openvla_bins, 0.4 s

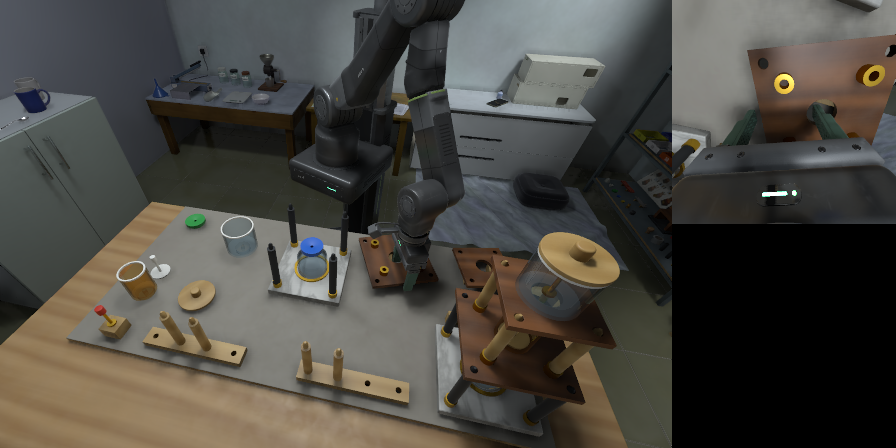R 167 120 774, -2 74 67, -15 -67 73, 81. Base. Camera 655, 2 -74 -67

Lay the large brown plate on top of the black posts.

128 126 126 129 127 127 122 128 128 128
